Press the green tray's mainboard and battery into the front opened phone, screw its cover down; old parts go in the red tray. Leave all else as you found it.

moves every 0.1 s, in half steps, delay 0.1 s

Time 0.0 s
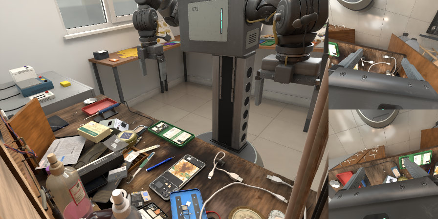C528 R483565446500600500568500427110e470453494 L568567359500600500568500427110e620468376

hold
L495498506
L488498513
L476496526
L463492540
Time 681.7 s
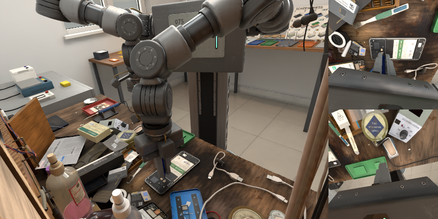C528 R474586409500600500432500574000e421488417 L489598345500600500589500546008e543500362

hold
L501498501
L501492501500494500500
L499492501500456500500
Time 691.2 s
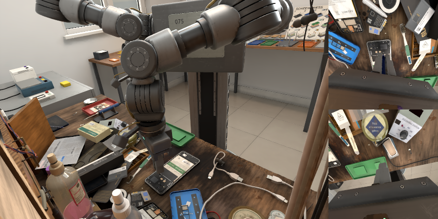C528 R474586409500600500432500574000e421488417 L486598349500600501441500581008e542508361

L500498503500382500500e500498500
L501500501500380500500e500500500
L501500499500382500500e501504499
L500500500500382500500e500500500
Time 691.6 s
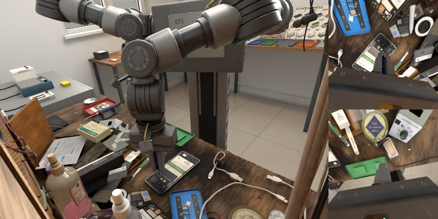C528 R474586409500600500432500574000e421488417 L486598349500600500402500520008e543508360

L500498500500382500500e499494501
L500498500500382500500e500500500
L500500500500382500500e500502500
L500502500500380500500e499498501
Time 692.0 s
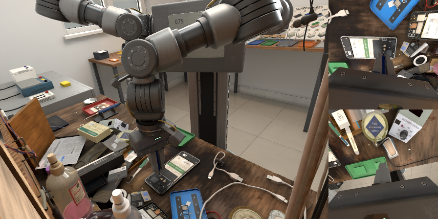C528 R474586409500600500432500574000e421488417 L486598349499600500420500440008e543508360

L500500500500382500500e500500500
L500498500500382500500e500500500
L501500501500382500500e500500500
L500500500500382500500e499498501
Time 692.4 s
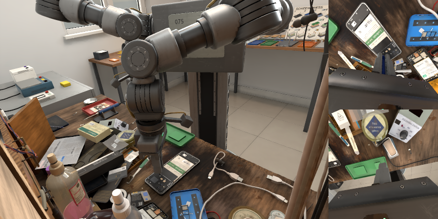C528 R474586409500600500432500574000e421488417 L486598349500600499491499400008e543508360

L500500500500380500500e500502500
L500500500500388500500
L501502501500428500500
L500504500501472501500
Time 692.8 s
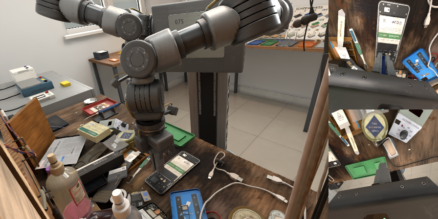C528 R474586409500600500432500574000e421488417 L486598349500600499565499424008e543509360

hold
L500504500500500500500
hold
hold
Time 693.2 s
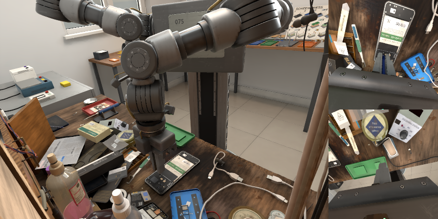C528 R474586409500600500432500574000e421488417 L486598349500600500569500428008e543511360

L500504500500508500500
L500504500500516500500
L500504500500522500500
L500504500500530500500
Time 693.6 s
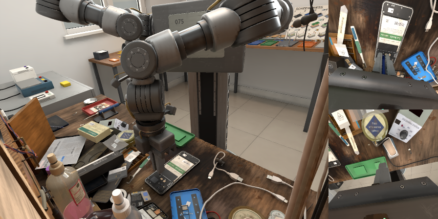C528 R474586409500600500432500574000e421488417 L486598349500600500564500423008e543510360

L500504500500560500500e495482506
L500504500500592500500
L500504500500610500500
L500504500500612500500
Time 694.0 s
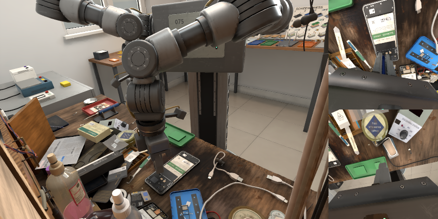C528 R474586409500600500432500574000e421488417 L486598349500600500522500402008e542507361

L500504500500614500500e492470512
L500504500500614500500
L500504500500614500500e492484509
L500504500500612500500e497496503
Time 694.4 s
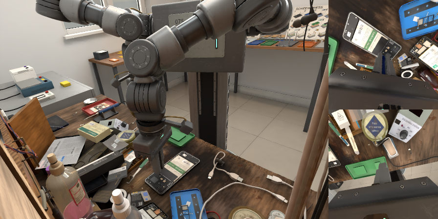C528 R474586409500600500432500574000e421488417 L486598349500600500446500416008e541501363

L500504500500612500500e500502500
L500504500500612500500e500502500
L500504500500614500500e501504499
L500504500500604500500
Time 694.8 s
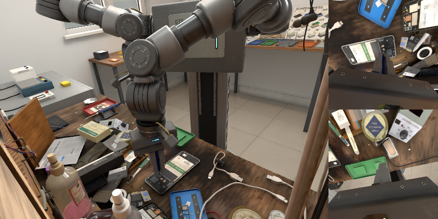C528 R474586409500600500432500574000e421488417 L486598349500600500402500479008e541501363

L500504500500568500500e500502500
L500504500500528500500
hold
hold
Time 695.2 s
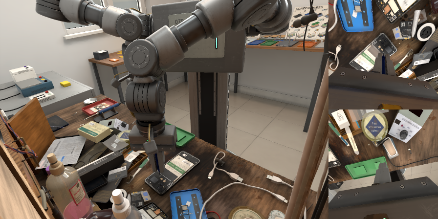C528 R474586409500600500432500574000e421488417 L486598349500600501402500519008e541501364

L500504500500548500500e501504499
L500504500500594500500e503506497
L500504500500618500500e500502500
L500504500500618500500e500500500
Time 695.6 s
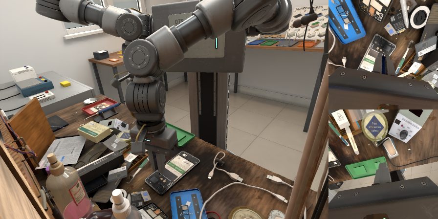C528 R474586409500600500432500574000e421488417 L486598349500600501418500557008e541501363

L500504500500620500500e500502500
L500504500500620500500e501504499
L500504500500620500500e500502500
L500504500500620500500e501502499
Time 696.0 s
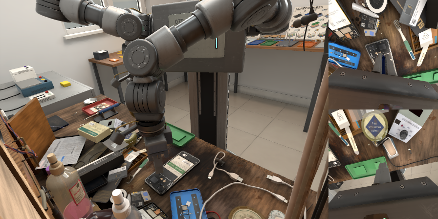C528 R474586409500600500432500574000e421488417 L486598349500600500489500599008e540501364

L500504500500620500500e500500500
L500504500500618500500e500500500
L500504500500618500500e500502500
L500504500501610499500
